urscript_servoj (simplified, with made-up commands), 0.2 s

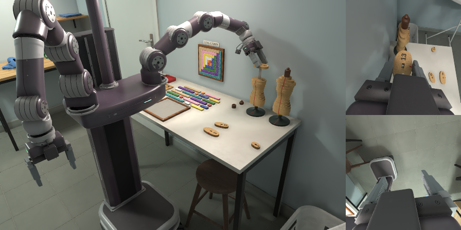R joints 41 16 13 119 0 32 -41, 307 -400 1006, 0 0 -100, 0 -100 0, 94. L joints 78 57 3 52 -134 -69 78, 323 716 1062, 67 -7 -74, -11 -99 0, 50. Torso joints 744. Base. Camera 1003 -499 1514, -67 56 -49, 67 74 -6
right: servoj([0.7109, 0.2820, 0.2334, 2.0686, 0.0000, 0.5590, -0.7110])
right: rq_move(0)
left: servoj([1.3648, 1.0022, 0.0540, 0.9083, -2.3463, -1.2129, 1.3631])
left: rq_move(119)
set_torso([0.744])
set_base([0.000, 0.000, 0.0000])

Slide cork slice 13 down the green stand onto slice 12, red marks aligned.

left: servoj([1.3651, 1.0243, 0.0750, 0.9137, -2.3326, -1.1797, 1.3253])
left: rq_move(147)
set_base([0.000, 0.000, 0.0001])
